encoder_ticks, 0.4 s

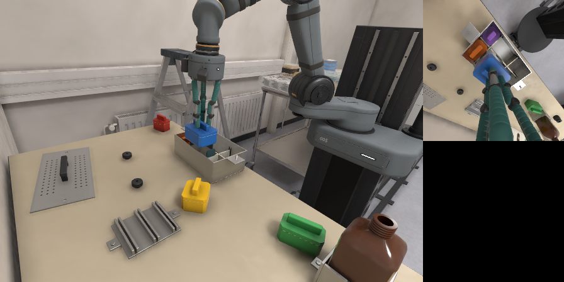R joints 40 -9 15 104 -20 71 41, 464 -273 144, 0 -1 -100, -100 2 0, 22. Torso joints 656. Base. Camera 876 233 409, -60 -66 -45, -76 64 7
2501,1949,2220,3229,1820,2859,2511,22,656,0,0,2048

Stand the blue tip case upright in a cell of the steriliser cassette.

2502,1950,2224,3236,1825,2846,2513,0,656,0,0,2048
